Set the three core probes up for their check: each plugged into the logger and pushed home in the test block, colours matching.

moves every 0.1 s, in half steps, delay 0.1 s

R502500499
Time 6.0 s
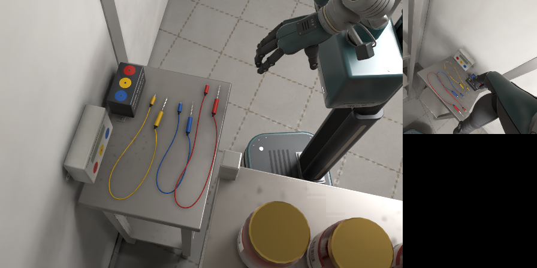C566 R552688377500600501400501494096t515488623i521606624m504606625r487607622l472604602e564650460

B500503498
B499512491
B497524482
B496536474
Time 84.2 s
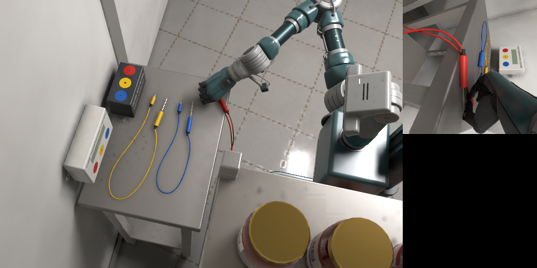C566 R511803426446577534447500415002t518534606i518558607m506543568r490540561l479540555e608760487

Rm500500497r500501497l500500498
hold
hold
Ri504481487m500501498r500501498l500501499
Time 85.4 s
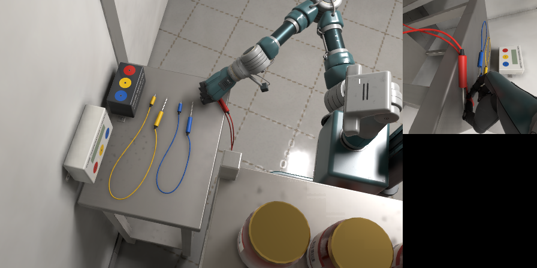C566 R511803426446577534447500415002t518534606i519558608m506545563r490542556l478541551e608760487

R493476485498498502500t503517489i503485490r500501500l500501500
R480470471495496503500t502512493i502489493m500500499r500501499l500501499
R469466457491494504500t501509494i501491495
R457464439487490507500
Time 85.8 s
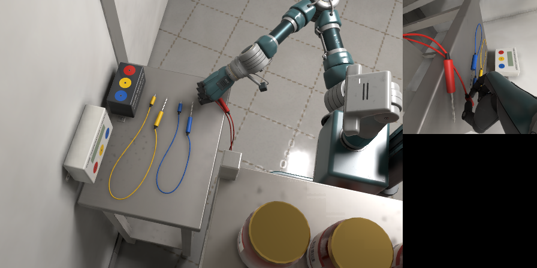C566 R508798422444577531448497414002t519534606i520557608m506545562r490543555l478542550e605758486

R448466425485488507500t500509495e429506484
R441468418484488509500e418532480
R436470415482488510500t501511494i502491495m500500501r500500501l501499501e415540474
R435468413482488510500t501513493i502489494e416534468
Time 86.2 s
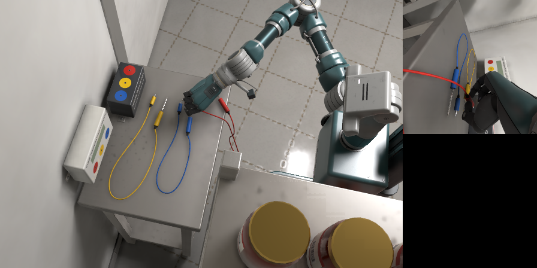C566 R496791405438577517456484412003t518534606i518557608m506545562r490543555l478542550e590759483

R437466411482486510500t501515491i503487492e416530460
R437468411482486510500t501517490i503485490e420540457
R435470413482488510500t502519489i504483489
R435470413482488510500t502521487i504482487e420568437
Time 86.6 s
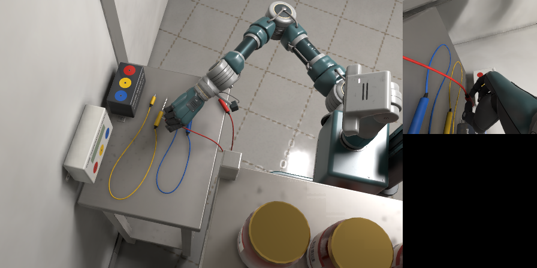C566 R481784386433574500466469411002t518534606i519557608m506545563r490543556l478541551e571766474

R437468413482486510500e425566432
R435472413481486508500t502522486i504480487e436530435
R435468413482488510500
R438472417484488509500
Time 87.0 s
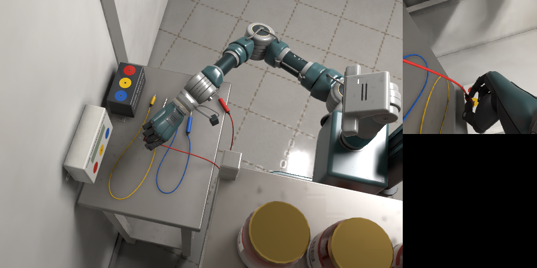C566 R466777366429569483477455413002t518534607i519557608m506545563r490543556l478541551e555776460

R438476425484490509500
R441482441486492509500
R446490456489492506500
R456496474
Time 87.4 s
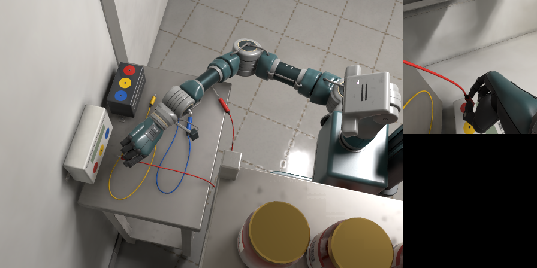C566 R453773351428562471486445418002t517535607i519557609m506545563r490543556l478541551e544777445

R467500488496498503500t504520487i504481486
R479500496t503518489i503483488
R488502500t503514492i502487491m500500499r500501499l500501499
Rt503511494i502490493
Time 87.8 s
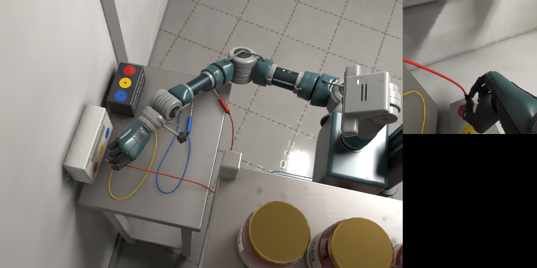C566 R446772349427561468488443419002t517534607i519557609m506545563r490543556l478542551e541778438

hold
R502500498t502510495
hold
hold
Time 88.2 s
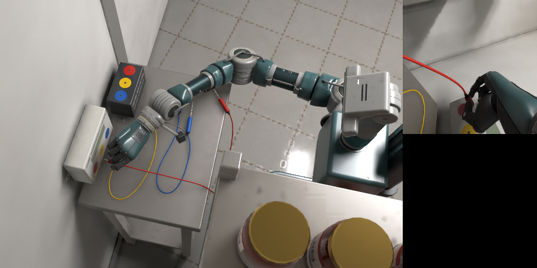C566 R445773349427560468488443419002t518534607i519557608m506545562r490544555l478542550e541779438

hold
R499504494500500498500
R494508489499498494500
R489516484498496490500
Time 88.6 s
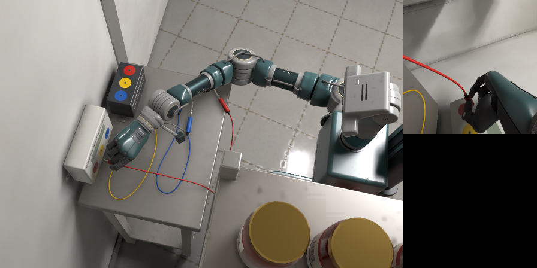C566 R445773349428561467488442419002t518534607i519557608m506545562r490544555l478542550e540779437

R484522481497494486500
R482522483497494486500
R483518485498496490500
R486510491499498494500
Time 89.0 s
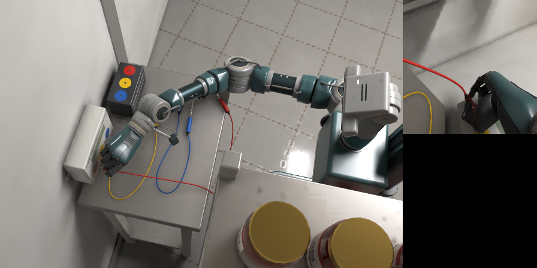C566 R441778346436567463486442420002t518534607i519557608m506545562r490544555l478542550e538780431

R489504496
R490500500
R490498500
R490498502t501512493i502489494m500500501r500500501l500499501
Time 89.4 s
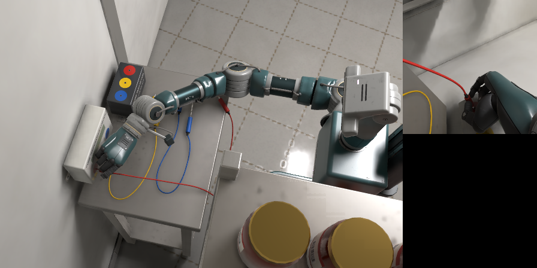C566 R438779345437568462485442420002t519534607i519557608m506545562r490544555l478542550e537781426

R491500504t500514492i502488493
Rt501516491i502486492
Rt500513493i501489494
Rt501514492i502487493
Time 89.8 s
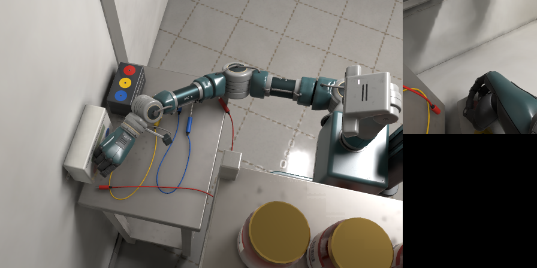C566 R437779345436568463485442420000t519540604i520551605m506545563r490544556l478541550e536781425

Rt502517489i503485490
Rt502518488i503484489
Rt502519487i503483488
R502500498500500500500
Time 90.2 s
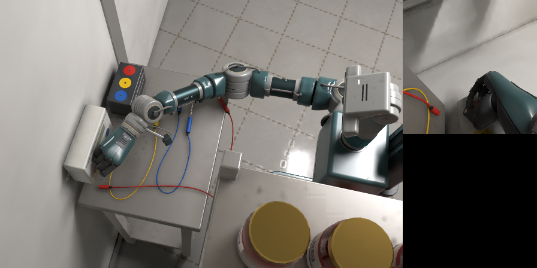C566 R437779345436567463485442420000t519541605i520551606m506545563r490544556l478541550e536781425

Rt502519487i503483488
Ri504483487
Rt502518486i504484487
hold
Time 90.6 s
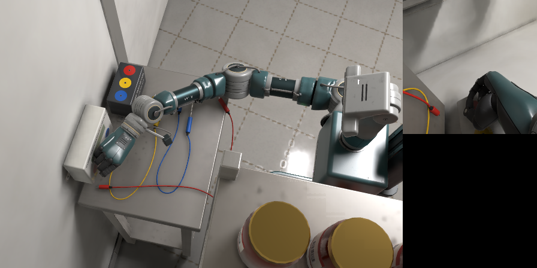C566 R437779345436567463485442420000t518541606i520550607m506545563r490544556l478541551e536781425

R502498500t502517487i504485488
R506494501t501508493i502495494m500499503r500499502l501499503
R511488504t499493499i499510500m500499504r500498506
R520482508t499484501i498519502m500499510l500499505
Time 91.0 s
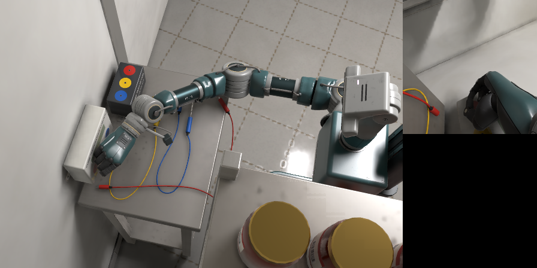C566 R437778346436567463485442420000t518541605i519551606m506544564r490543557l478541552e536781426

R527476511t499483502l500499504
R527472511t499490502r500500502
R524474509i500502500m500500503r500500502l500500502
R520482506t500501500i500499500
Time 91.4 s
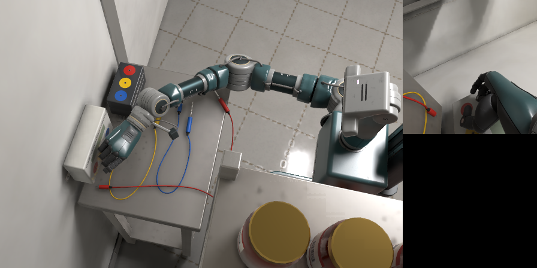C566 R442773349436567463485442420017t517525606i517569608m506544573r490542563l478540557e538778432

R513490503r500500502l500500502
hold
R504498497t500501500i500499500r500499501
Rr500499501l501500501
Rt500501500
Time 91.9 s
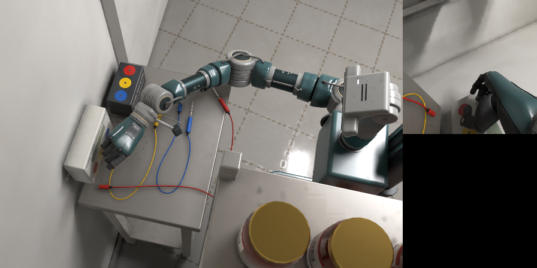C566 R444771350436568463485442420014t517526606i518567608m506544575r490541565l478540559e539777434

Ri500499500r500499501
Rt500501500
R501502496504498501500
R498508492509496502500
R495518487515494505500
R493526483522490508500
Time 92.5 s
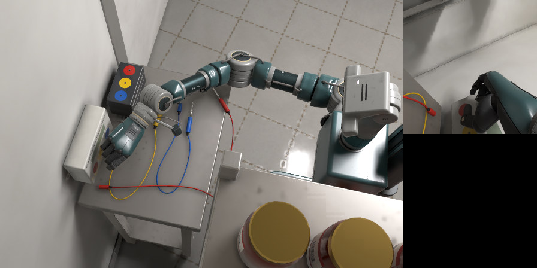C566 R444772349436568464487444418013t517528606i518566608m506544575r490540566l479540559e539777433

R489536478533486510500
R486546472539482512500
R485552468544480514500
R485552468546482513500
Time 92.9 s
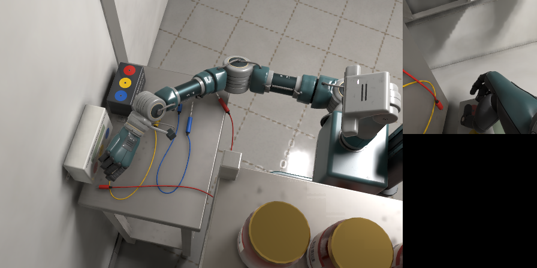C566 R441780345434570473499463407013t517528606i518566608m506544575r490540566l479540559e536775426

R488546472541484512500
R491538477533486510500
R493526485524490507500e494486460
R496516491515494505500e497482476
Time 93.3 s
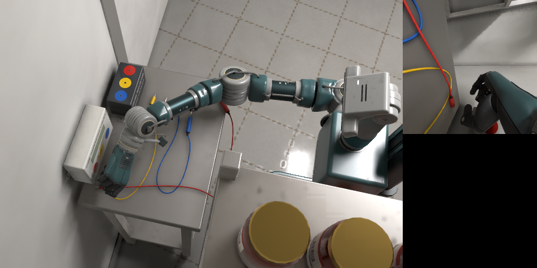C566 R438790340431571485514492401013t517528606i518566608m506544575r490540566l479540559e533771414

R499506494509496502500
R501500496502498502500
R504502497
hold
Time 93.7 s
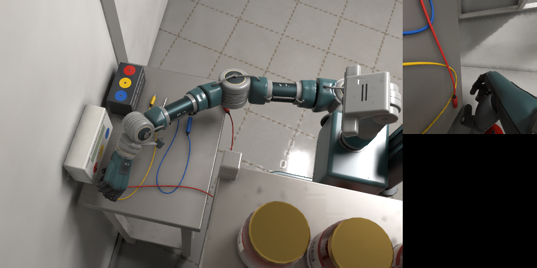C566 R437793339429570488517501402013t517528606i518566608m506544575r490540566l479540559e533769410

hold
R500504500
R498514500
R496526499e501502494
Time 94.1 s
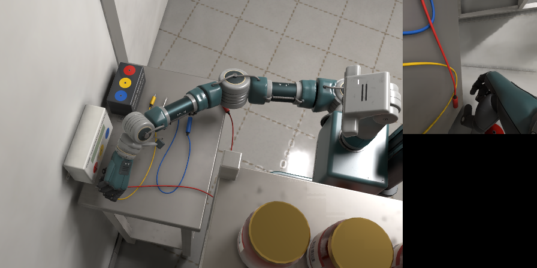C566 R436793339429570488517500402013t517528606i518566608m506544575r490540566l479540559e533769411

R492536500e500504488
R492534502e500506488
R498530498
R500518500
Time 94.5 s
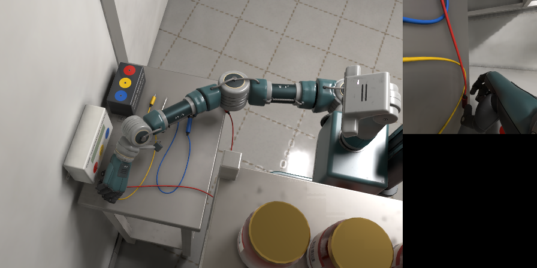C566 R435800339429570488517500402013t517528606i518566608m506544575r490540566l479540559e532770409

R502512500
R502506500e499498494
hold
hold
